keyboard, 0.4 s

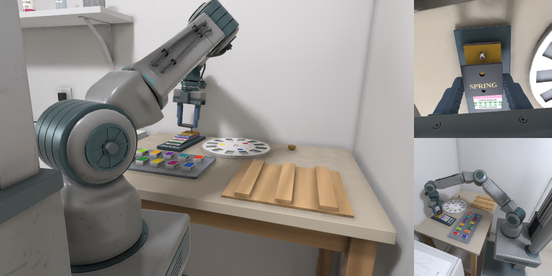R -69 185 1001, -8 100 -3, 92 6 -40, 54. Base. Camera 255, 0 23 97, 100 -1 0

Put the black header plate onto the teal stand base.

> d5 f1 w10 x9
